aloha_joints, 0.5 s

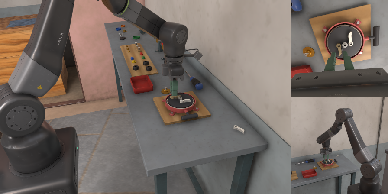R joints -24 43 83 0 54 -149, 561 156 72, 0 0 -100, -12 -99 0, 20. Torso joints 470. Base. Camera 309 -584 542, 15 83 -53, 97 -22 -6
[-0.427, 0.755, 1.443, -0.001, 0.947, -2.596, 0.18, 0.470, 0.000, 0.000, 0.000]

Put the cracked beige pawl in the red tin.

[-0.421, 0.769, 1.449, 0.005, 0.926, -2.607, 0.18, 0.470, 0.000, 0.000, 0.000]
